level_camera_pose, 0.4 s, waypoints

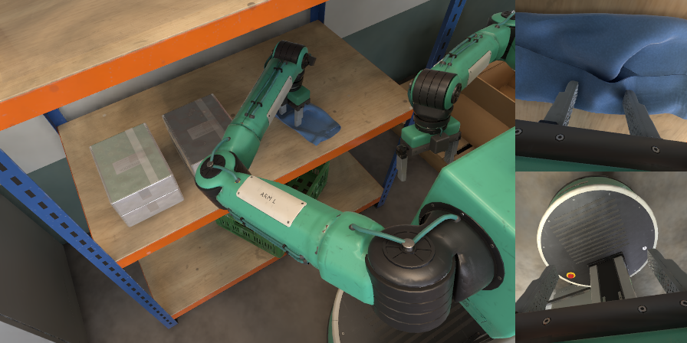R 342 724 512, 14 97 -21, 95 -7 31, 110. L 39 794 766, 0 100 0, 63 0 -78, 56. Camera 1412, -6 81 58, 100 7 0
R585681378514597479595493531110 L510698441500600500563500422056

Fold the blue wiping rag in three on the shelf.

R586681378513597479595493530110 L510698441499600501563501422036
